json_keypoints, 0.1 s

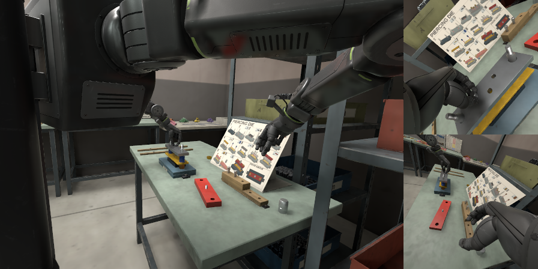R 423 -258 230, -21 31 -93, 82 57 0, 40, tips 12 13 105, 20 65 106, 5 66 106, -8 34 55, -17 33 50. L 574 289 129, 1 -3 -100, -83 56 -2, 6, tips 11 -30 105, 20 -49 106, 5 -49 105, -8 -35 48, -18 -35 44. Base. Camera -130 -477 372, 76 63 -18, 64 -77 4
{"right": {"points": [449.0, -294.6, 341.6, 398.9, -275.0, 230.3, 448.0, -240.7, 230.4], "thumb": [12.2, 13.0, 104.7], "index": [20.3, 65.4, 105.6], "middle": [5.5, 65.6, 105.6], "ring": [-8.0, 34.2, 55.2], "little": [-17.5, 32.8, 49.9]}, "left": {"points": [573.1, 292.2, 249.3, 563.4, 296.0, 129.0, 585.0, 281.2, 129.6], "thumb": [11.0, -30.0, 104.8], "index": [20.0, -48.8, 105.9], "middle": [4.6, -48.9, 105.2], "ring": [-8.5, -35.4, 48.3], "little": [-18.3, -34.9, 43.8]}, "base": [0.0, 0.0, 0.000]}

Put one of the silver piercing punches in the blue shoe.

{"right": {"points": [448.8, -294.5, 341.7, 398.6, -274.9, 230.4, 447.9, -240.4, 230.5], "thumb": [12.6, 12.3, 104.7], "little": [-17.3, 32.9, 50.0]}, "left": {"points": [572.9, 292.6, 248.9, 565.8, 294.8, 128.7, 582.3, 283.5, 129.2], "thumb": [12.4, -37.5, 102.8], "index": [18.8, -44.1, 104.3], "middle": [4.6, -45.9, 104.3], "ring": [-8.6, -35.5, 48.3], "little": [-18.0, -35.0, 43.8]}, "base": [0.0, -0.1, 0.000]}
